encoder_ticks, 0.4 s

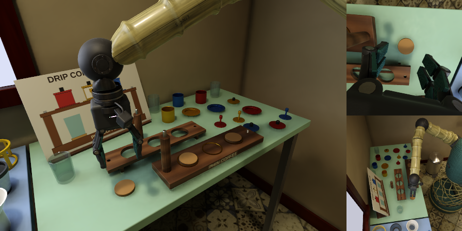R joints 127 -1 61 93 130 65 90, 637 242 118, -1 -1 -100, 26 97 -1, 74. Torso joints 460. Camera 210 367 433, 74 -50 -45, -58 -82 -3
3490,2032,2742,3104,3528,2790,3070,74,460

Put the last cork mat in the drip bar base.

3428,2024,2739,3108,3461,2766,2892,74,460
